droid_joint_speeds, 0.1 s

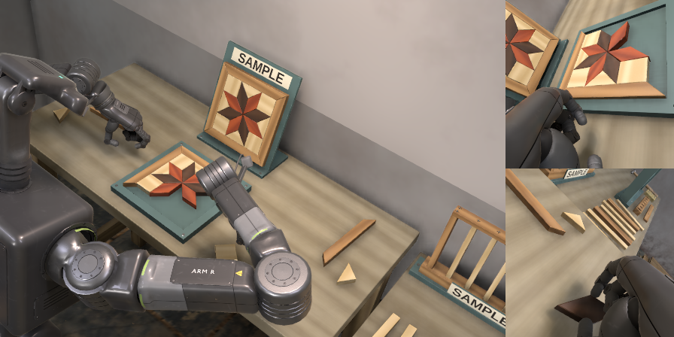R joints 121 61 -105 129 -105 114 -40, 416 -327 57, 3 1 -100, 22 -97 0, 17, tips 17 24 107, 17 68 108, 6 45 63, -10 43 56, -22 42 51. L joints 82 57 -62 120 85 -69 7, 457 148 48, -4 -2 -100, -59 80 0, 25, tips 16 -19 106, 16 -75 108, 6 -43 74, -9 -40 66, -21 -39 59. Torso joints 166. Base. Camera -311 -770 1074, 62 41 -67, 63 -77 10

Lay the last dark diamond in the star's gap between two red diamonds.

[-0.12, -0.61, 0.13, -0.12, 0.37, 0.13, 0.66, 0.98, 0.000, 0.000, 0.000, 0.000, 0.000, 0.000, 0.000, 0.000, 0.000, 0.000, 0.000, 0.000, 0.000, 0.000, 0.000, -0.13, 0.40, 0.14, -0.06, 0.32, 0.08, -0.54, 0.73, 0.000, 0.000, 0.000, 0.000, 0.000, 0.000, 0.000, 0.000, 0.000, 0.000, 0.000, 0.000, 0.000, 0.000, 0.000, 0.000, 0.000, 0.000, 0.00]
